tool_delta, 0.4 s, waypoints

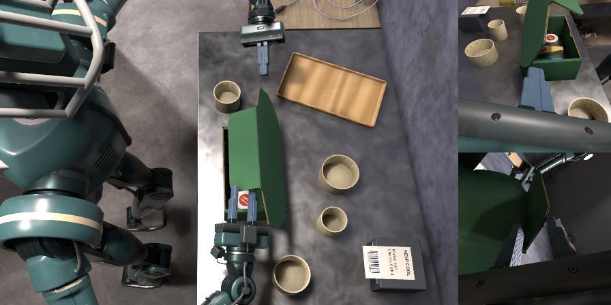R 39 923 318, 6 -18 98, -91 -42 -2, 33. L 98 937 658, 4 38 -92, -96 28 7, 0. Base. Camera 1971, 1 91 41, 100 -1 0

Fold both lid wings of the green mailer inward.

R488510465499502499507 L500500500 B500500500
